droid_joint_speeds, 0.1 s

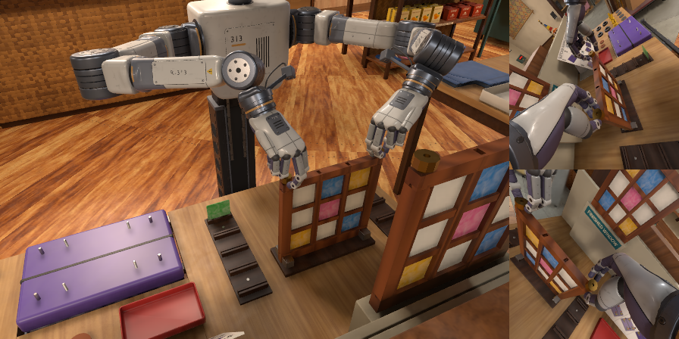R joints 100 40 -90 95 75 -67 41, 630 -129 275, -1 0 -100, 95 31 -1, 29, tips 15 24 124, 24 69 125, 7 69 126, -9 40 64, -22 39 59. L joints 92 33 -79 73 109 -71 -37, 635 104 276, 1 -1 -100, -26 97 -1, 11, tips 13 -34 123, 22 -64 125, 5 -55 123, -10 -43 56, -22 -42 51. Torso joints 713. Base. Camera 1135 -393 719, -74 29 -60, 38 92 -3

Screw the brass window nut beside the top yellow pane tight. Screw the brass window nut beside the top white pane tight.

[-0.27, -0.03, 0.35, -0.58, 1.25, 0.04, -2.57, 0.69, 0.000, 0.000, 0.000, 0.000, 0.000, 0.000, 0.000, 0.000, 0.000, -0.001, 0.000, 0.009, 0.000, 0.000, 0.000, 0.00, 0.00, 0.00, 0.00, 0.00, 0.00, 0.01, 1.00, 0.000, 0.000, 0.000, 0.000, 0.000, 0.000, 0.000, 0.000, 0.000, 0.000, 0.000, 0.000, 0.000, 0.000, 0.000, -0.001, 0.000, 0.000, 0.00]
